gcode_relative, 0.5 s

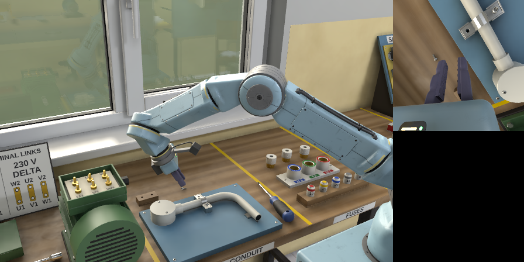R 500 365 73, -16 -45 -88, -92 40 -4, 18. Base. Camera -311 760 651, 80 -43 -42, -47 -88 1

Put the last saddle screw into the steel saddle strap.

G91 G1 X43.2 Y0.1 Z-30.1 A-14.6 B7.4 C19.8 S17.9
